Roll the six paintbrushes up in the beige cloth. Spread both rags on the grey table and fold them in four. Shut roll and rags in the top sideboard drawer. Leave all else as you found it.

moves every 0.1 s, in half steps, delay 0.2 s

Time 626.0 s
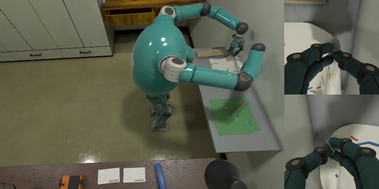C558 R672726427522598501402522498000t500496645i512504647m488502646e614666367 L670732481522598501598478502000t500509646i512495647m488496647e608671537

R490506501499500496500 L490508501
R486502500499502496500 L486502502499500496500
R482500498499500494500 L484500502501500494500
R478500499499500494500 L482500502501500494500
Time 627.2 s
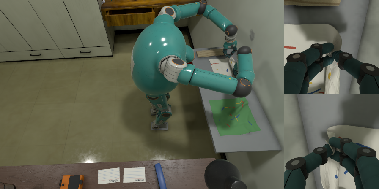C558 R661728427533594501406534499000t500496645i512504647m488502646e612666359 L660734482533594500594467502000t500509646i512495647m488496647e603673546

R480506499499500494500 L482502500499500496500
R480506499501500494500 L482502500499500494500
R480506501501500496500 L484504502501500494500
R482506500499500496500 L484506502501500496500
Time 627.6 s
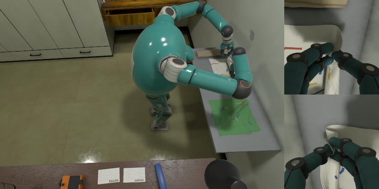C558 R657730427537593501407537499000t500496645i512504647m488502646e611667357 L656735482536593500593464501000t500509646i512495647m488496647e602673549

R482508500499500494500 L486506500499500496500
R484510500499500494500 L486508500499498494500
R484512500499500496500 L486508502501500494500
R484512500499500496500 L488508502501500496500
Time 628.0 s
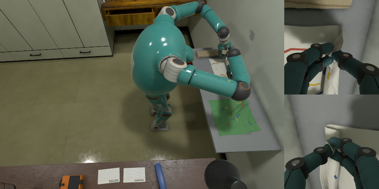C558 R653731428541591501409541499000t500496645i512504647m488502646e611668355 L653736482540592500592460501000t500509646i512495647m488496647e600674550

R486510500499500494500 L488508502499500496500
R486510500499500494500 L488508500499500494500
R484512500501500496500 L488508500
R486512500501500496500 L490508501499500496500
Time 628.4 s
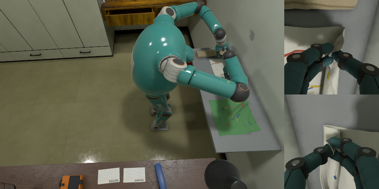C558 R650733428545590501410545499000t500496645i512504647m488502646e610670355 L650737483544590501590456501000t500509646i512495647m488496647e599675552

R488510500499500496500 L490508501501500494500
R488508500499500496500 L490508499
R486510500499500496500 L488508500499500496500
R488510498499500496500 L490508501499500496500
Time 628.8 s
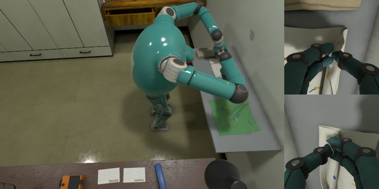C558 R647736428547588501412547499000t500496645i512504647m488502646e609672354 L648739482547588501588453501000t500509646i512495647m488496647e598677553

R488508500499500496500 L490506501499498496500
hold
R498502500
hold
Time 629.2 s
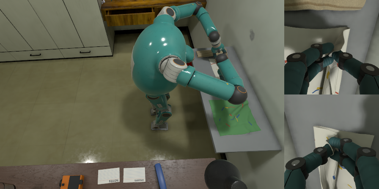C558 R644738428550587501413550499000t500496645i512504647m488502646e609674353 L646740482550587501587450502000t500509646i512495647m488496647e597679554

hold
R496504499499500494500 L496504501501500496500
R494506499499500490500 L492506501501500490500
R490508499500500488500 L490508501500500488500
R490508499500500488500 L490508501500500488500
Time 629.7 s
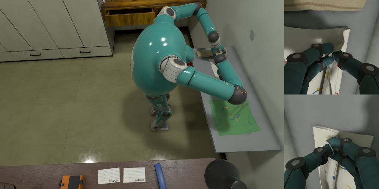C558 R644738428552585501415552498000t500496645i512504647m488502646e609675354 L646741482552586501586448502000t500509646i512495647m488496647e597679554

R488508500498500488500e501508504 L490508501502500488500
R490508499498500486500e501508506 L490508501502500486500
R490508499500500486500 L490508501500500486500
R488510500500502486500 L488508502500500486500e494512503
